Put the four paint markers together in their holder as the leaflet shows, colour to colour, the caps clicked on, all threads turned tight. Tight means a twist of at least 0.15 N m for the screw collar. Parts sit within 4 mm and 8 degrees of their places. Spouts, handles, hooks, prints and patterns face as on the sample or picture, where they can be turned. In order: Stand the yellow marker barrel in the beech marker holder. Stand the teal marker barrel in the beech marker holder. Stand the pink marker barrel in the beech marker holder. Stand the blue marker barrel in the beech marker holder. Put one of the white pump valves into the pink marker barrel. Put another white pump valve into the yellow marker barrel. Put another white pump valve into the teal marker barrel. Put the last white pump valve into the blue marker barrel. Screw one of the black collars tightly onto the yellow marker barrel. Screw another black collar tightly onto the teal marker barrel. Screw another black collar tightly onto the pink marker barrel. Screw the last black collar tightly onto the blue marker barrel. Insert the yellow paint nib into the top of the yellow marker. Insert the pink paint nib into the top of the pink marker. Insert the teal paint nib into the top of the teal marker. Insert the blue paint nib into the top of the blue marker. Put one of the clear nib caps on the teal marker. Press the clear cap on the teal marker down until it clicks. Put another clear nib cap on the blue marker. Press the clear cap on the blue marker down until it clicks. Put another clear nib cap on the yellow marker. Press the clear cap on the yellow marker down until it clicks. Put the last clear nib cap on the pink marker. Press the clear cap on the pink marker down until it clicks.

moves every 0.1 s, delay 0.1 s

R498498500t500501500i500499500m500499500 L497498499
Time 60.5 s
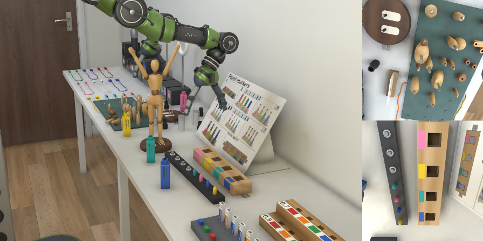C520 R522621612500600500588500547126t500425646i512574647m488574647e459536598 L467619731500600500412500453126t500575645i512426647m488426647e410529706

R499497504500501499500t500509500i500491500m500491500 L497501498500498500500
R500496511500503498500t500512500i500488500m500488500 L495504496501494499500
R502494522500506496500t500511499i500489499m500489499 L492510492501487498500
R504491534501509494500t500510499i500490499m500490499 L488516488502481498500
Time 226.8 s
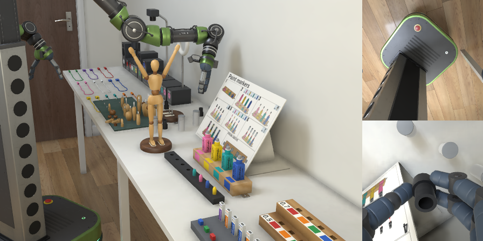C520 R524628702484599501522502598016t500482645i512516646m488515646e452564704 L335635780500600500600500499126t500575645i512426647m488426647e265570712

R498472500e501471500 L498472500e501472500
R498471500e501471500 L498472500e500472500
R498470500e501471500 L498471500e500472500
R499470500e501471500 L499471500e500472500
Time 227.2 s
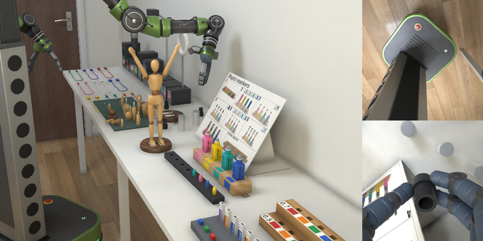C520 R524618702484599501522502598016t500482645i512516646m488515646e452553704 L335624780499600500600501499126t500575645i512426647m488426647e265558712

R499471500e501471500 L499473500e500472500
R499476499e501471500 L499477500e500472501
R498483499e501477500 L498484499e500478500
hold
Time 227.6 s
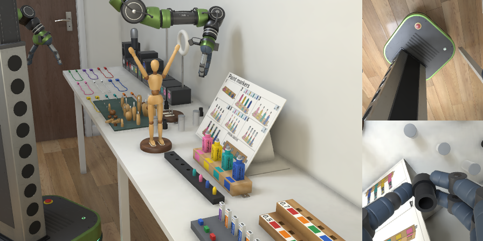C520 R524609702484599501522502598016t500482645i512516646m488515646e452543704 L335616780500600500600500499126t500575645i512426647m488426647e265549712

hold
L499499500
hold
hold
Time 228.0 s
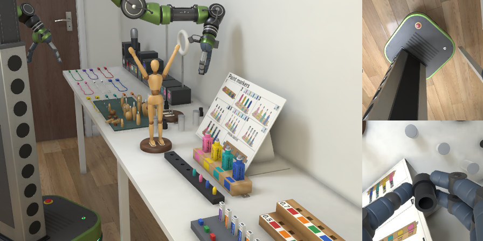C520 R524608702484599501522502598016t500482645i512516646m488515646e452542704 L335615780499600500600501499126t500575645i512426647m488426647e265548712

B499498500
L498499500 B495493500
B490484500
B483474501
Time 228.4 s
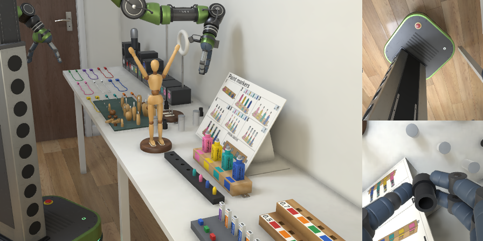C520 R524608701484599501522502598016t500482645i512516646m488515646e452542703 L335615779500600500600500499126t500575645i512426647m488426647e266548711

B478465501
B473458501
B469452501
B465447501
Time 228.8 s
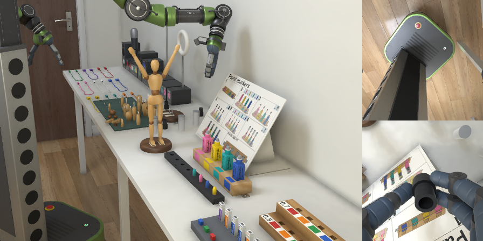C520 R531608684484599501522502598016t500482645i512516646m488515646e458543688 L342615762500600500600500499126t500575645i512426647m488426647e271548696

B463444501
B462442501
B462441502
B463441501
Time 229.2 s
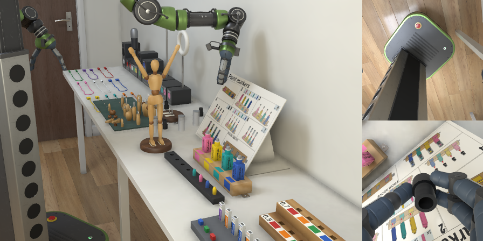C520 R541608659484599501521502598016t500482645i512516646m488515646e468542663 L352615735500600500600500499126t500575645i512426647m488426647e281548670

B464444501
B466448501
B470454501
R497497502 B475460501
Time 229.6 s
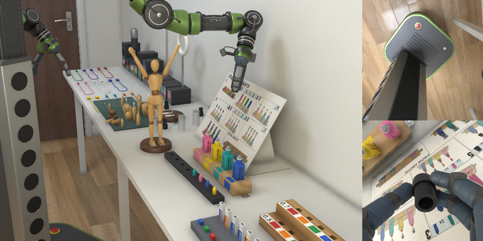C520 R552608634484599502521502598016t500482645i512516646m488515646e479542638 L362615710499600500600501500126t500575645i512426647m488426647e292548644

B479468501
B484476501
B490486500
hold
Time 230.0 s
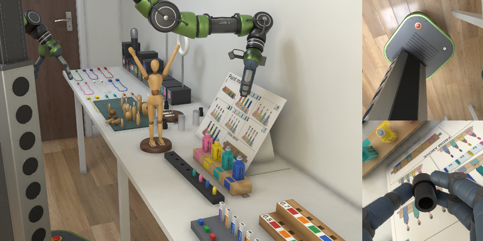C520 R557608620484599502521502598016t500482645i512516646m488515646e485543623 L367615696499600500600501500126t500575645i512426647m488426647e299548628

hold
hold
hold
hold
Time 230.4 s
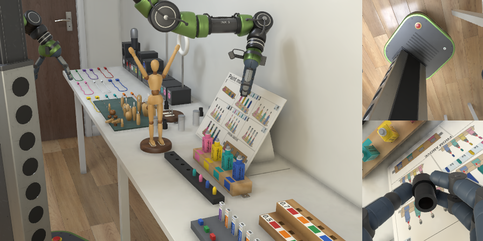C520 R557607621484599501521502598016t500482645i512516646m488515646e485543621 L367615696500600500600500500126t500575645i512426647m488426647e300548627

hold
hold
hold
hold
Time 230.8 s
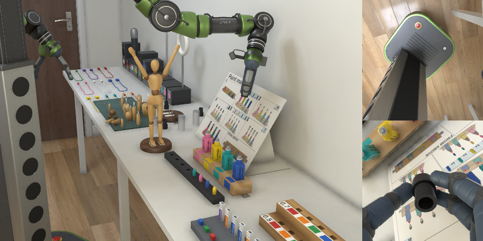C520 R558608620484599501521502598016t500482645i512516646m488515646e486542621 L368615695499600500600501500126t500575645i512426647m488426647e299548627

hold
hold
hold
hold
